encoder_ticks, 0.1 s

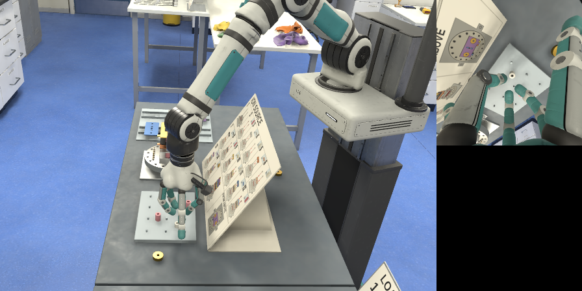R joints -17 51 91 0 39 50, 618 168 70, -1 0 -100, 83 -55 0, 23, tips 0 -20 147, 111 -36 131, 11 16 146, -12 16 146, -112 -37 130. Torso joints 803. Base. Camera 911 1027 793, -35 -79 -50, -93 37 8
1859,2623,3078,2048,2493,2618,23,0,-20,147,111,-36,131,11,16,146,-12,16,146,-112,-37,130,803,0,0,2048

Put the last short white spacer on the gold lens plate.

1860,2625,3080,2049,2488,2616,23,0,-20,147,113,-37,129,11,15,147,-11,16,146,-112,-36,130,803,0,0,2048
